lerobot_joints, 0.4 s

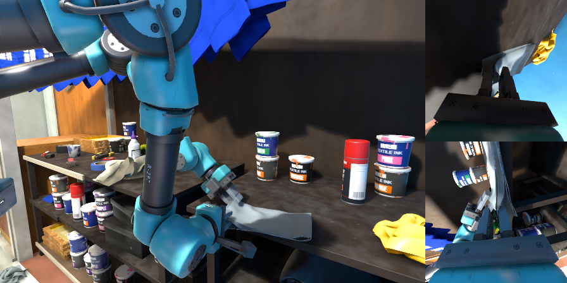R joints -3 71 114 -31 -72 -109, 666 -37 722, 76 63 -17, -13 -10 -99, 15. L joints -6 65 99 -41 -20 -94, 740 37 726, 49 -55 -68, 46 -50 73, 15. Camera 437 -517 999, 38 91 -14, 92 -39 -2
{"right_j1.pos": -2.9, "right_j2.pos": 70.5, "right_j3.pos": 114.3, "right_j4.pos": -31.0, "right_j5.pos": -72.1, "right_j6.pos": -109.1, "right_grip.pos": 16, "left_j1.pos": -6.0, "left_j2.pos": 64.7, "left_j3.pos": 99.2, "left_j4.pos": -40.7, "left_j5.pos": -20.4, "left_j6.pos": -94.4, "left_grip.pos": 16}

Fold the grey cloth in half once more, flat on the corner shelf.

{"right_j1.pos": -1.1, "right_j2.pos": 69.6, "right_j3.pos": 117.6, "right_j4.pos": -32.3, "right_j5.pos": -74.1, "right_j6.pos": -110.6, "right_grip.pos": 16, "left_j1.pos": -4.5, "left_j2.pos": 62.6, "left_j3.pos": 103.4, "left_j4.pos": -39.6, "left_j5.pos": -22.2, "left_j6.pos": -97.2, "left_grip.pos": 16}
